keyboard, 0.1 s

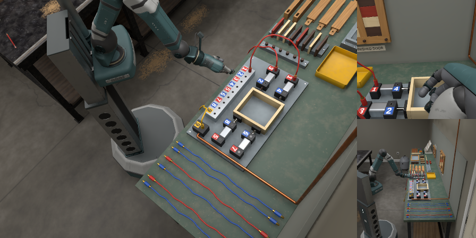R 47 1079 844, 60 70 39, 56 -2 -83, 37, tips 15 11 113, 15 82 113, 6 43 74. Base. Camera 2100, -14 87 48, 99 16 0

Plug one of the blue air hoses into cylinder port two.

> a15 r3 s16 k2 j3
